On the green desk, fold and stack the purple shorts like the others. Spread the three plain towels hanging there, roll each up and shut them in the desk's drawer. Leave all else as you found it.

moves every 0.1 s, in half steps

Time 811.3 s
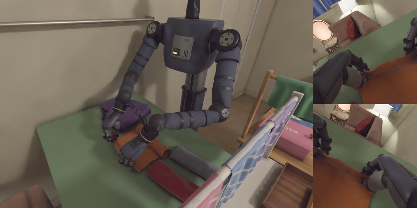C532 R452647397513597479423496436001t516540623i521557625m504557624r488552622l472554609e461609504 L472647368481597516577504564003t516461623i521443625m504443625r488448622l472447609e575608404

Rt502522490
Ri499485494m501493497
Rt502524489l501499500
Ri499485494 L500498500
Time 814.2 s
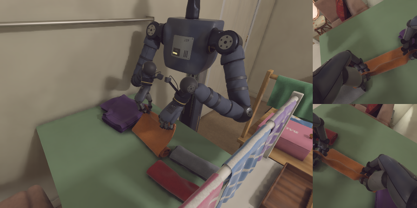C532 R495625430537593499426528439000t517540624i522556626m503555625r488550622l473552609e471616511 L516624403505593536574472562002t516461624i521444626m504445625r487450621l472448609e604608406

R529530525506500491500m501493497 L531534526509500490500i499508497
R527536525508500492500 L529536525509502490500
R528540523508500492500 L526540522509502490500
R526542520509500490500 L524546520506500491500
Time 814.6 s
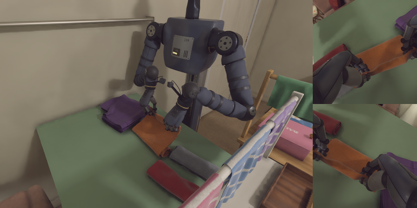C532 R501633436543590504429537440000t517540624i522556625m504555625r488550622l473552609e475618516 L523632408512590542572463559002t516461624i520444626m504445625r487450622l472448609e610609410

R520542519509500490500 L522546519506500491500
R517542516508500492500 L519544517508500492500
R515538514506500493500 L515540514506500493500i500508497
R516534512503500495500 L514536511503500495500
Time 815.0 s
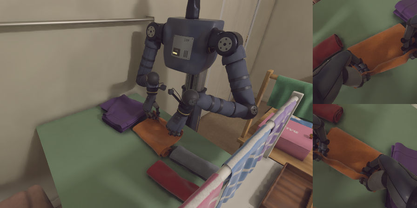C532 R506642440549587509431545443000t517540624i522556625m504555625r488550622l473552609e478620522 L528642412518587546569456557002t515461624i521444626m504445625r487450622l472448609e614610413

R514532511503500497500 L514532509503500497500
R512532511503500497500 L512532509503500497500
R508530508 L508530508
R505526505502500498500 L505526507502500498500
